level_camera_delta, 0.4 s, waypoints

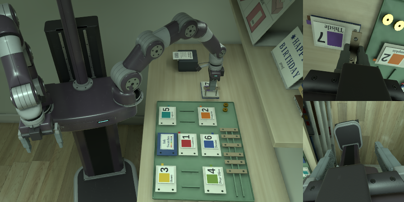R -382 813 655, 0 100 0, -98 0 -18, 94. L 286 1046 1211, 0 100 0, -4 0 -100, 19. Base. Camera 1122, -2 69 73, 100 3 0

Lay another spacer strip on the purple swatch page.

R500500500500500500500 L500528500500500500497 B500500500
